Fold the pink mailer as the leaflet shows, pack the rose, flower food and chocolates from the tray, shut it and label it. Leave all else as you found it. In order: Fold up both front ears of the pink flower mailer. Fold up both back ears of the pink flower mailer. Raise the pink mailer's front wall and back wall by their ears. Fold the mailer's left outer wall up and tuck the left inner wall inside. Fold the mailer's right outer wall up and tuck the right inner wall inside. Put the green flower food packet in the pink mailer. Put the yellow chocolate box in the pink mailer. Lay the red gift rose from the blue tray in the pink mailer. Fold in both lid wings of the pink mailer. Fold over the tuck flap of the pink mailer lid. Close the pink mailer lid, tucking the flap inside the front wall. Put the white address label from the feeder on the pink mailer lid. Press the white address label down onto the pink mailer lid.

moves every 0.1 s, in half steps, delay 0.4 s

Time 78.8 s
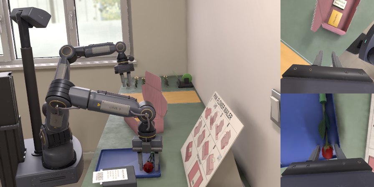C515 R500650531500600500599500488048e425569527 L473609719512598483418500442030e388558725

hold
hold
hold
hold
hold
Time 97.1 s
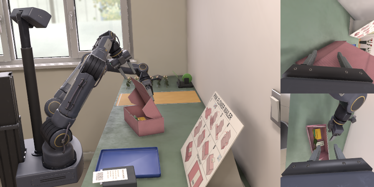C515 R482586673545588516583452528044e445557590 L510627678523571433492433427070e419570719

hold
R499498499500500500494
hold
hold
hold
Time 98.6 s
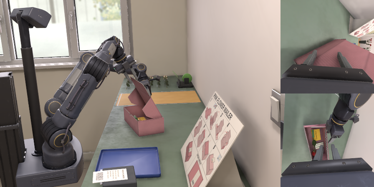C515 R486592675544588515584453528020e448559591 L507627678522570432493432427070e417569719

hold
R499500499500500500497
hold
R499500499500500500497
hold
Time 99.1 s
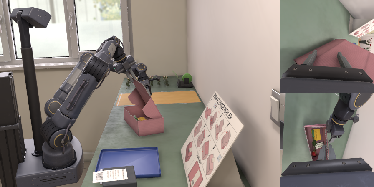C515 R486592675544589515584454528008e448559591 L507627678522570432493432427070e417569719

hold
R497500497503500497504
R493502496506500484500 L499500499501498501500
R488506495512500470500e484484464 L499502499
R487508493513498463500
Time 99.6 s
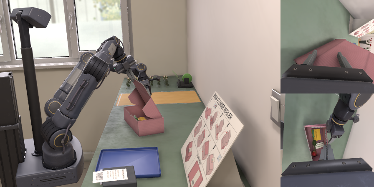C515 R486592675544589514584454528002e448559591 L507627678522570432493432427070e417569719

R488508495514498461500
R490508496514500461500
R490510496514500458500 L499498499499498501500
R490510496514500458500
R493510496514500458500
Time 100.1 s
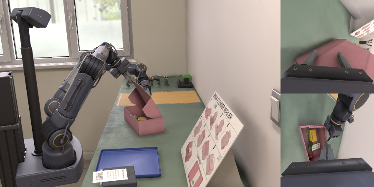C515 R484594674561577520573436524002e445556585 L507628678522571433494432426070e418568719

R494512495514500458500
R496514496514500458500
R497514497514500458500
R499514499513502460500e520512537 L497498500499498501500
R499514499513502460500e526518546
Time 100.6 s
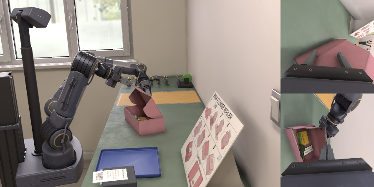C515 R482597673583549528546413515002e438552580 L507628678523571433495432427070e418568719

R501514499513502460500e529520554 L497498500500498503500
R503514497514502458500
R504514498514502458500 L497498497
R504516498513502460500
R506516500514502461500e510530580
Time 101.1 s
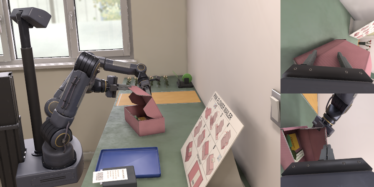C515 R481602673594510532510401503002e441554590 L507628678523570433496432427070e417568719

R507514501514502461500e494526587 L496498499499500501500
R507512501513502463525e485526584
R506508500509502476500e491520557
L499498499501500501500
hold
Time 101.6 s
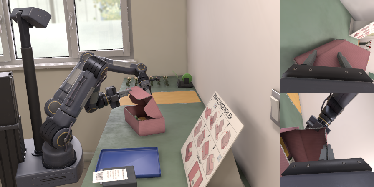C515 R481606673592477531478403492002e446560604 L507628678523571433497432427070e418568719

hold
R500500497
R500502497499500501500 L499500499
R504512498496500510500e490492496 L499502499
R508522500492500523500e480482490 L499504499
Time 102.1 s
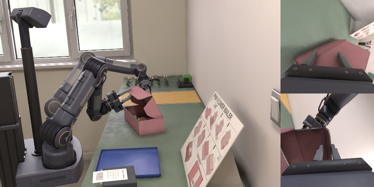C515 R482607673588462529464407488027e443563616 L507628678522571433498432427070e418568719

R507522501490500532500e480472471
R503518500487500537500 L497502497
R501518499486500539500
R501516499486500542500 L496500496501502499500
R500518497486500542500 L496500496501504496500
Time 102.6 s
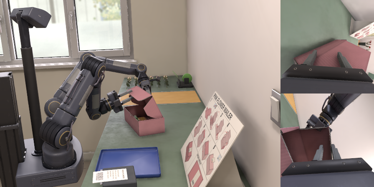C515 R483610674591472530474404491027e441561615 L507628678523571433498432427070e418569719

R496518496486500542500 L494500495501506496500
R493518496486500539500 L493502496501508496500
R491520495487500540500 L493502496503508494500
R487522493486500542500 L493502496505510491500
R486522492486500542500 L493502496505512491500
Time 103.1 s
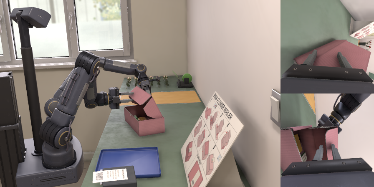C515 R483615674594511531511401504027e437553600 L507628678523570433495432427070e418568719

R486524492485500540500 L493502496504514490500
R486524492486500539500 L493504496505514488500
R483522492487500540500 L491504498505512488500
R484518494489500539500 L491502498504510490500
R490512496493500526500 L493502496503508494500
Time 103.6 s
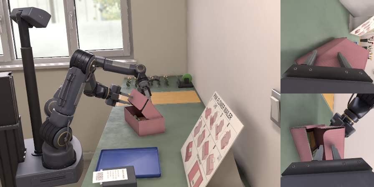C515 R480619673586543529541410514027e434551591 L506629678523570433486434426070e417568720

L496502496
R501502499497500503500
R501502499
hold
R501504499
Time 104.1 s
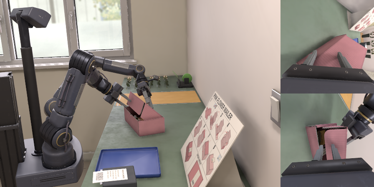C515 R476623671570567524564426521027e435550587 L505629677523570433476437426070e416568721

R497510497497500506500 L494504497504506496500
R493520496496500510500 L493506496505512491500
R491528495498500509500 L491508498505514488500
R491534495 L491510498505514488500
R493534496 L491510498505512488500
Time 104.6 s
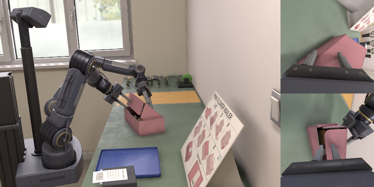C515 R476624671569569523565427522027e435551587 L505629677523570433474438426070e416568721

R493532496 L493512496504510490500
R491520495 L497516497503508494500
R488508492 L500520497
R487492491 L500524497
R488482492 L496528499
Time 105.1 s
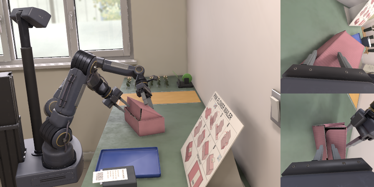C515 R473631671566571523568430522027e436551588 L504631677523570433462443427070e415569722

R503480500 L496522499
R520486508 L497514500
R523506508
R516524504 L499506501
R506526500 L499502501
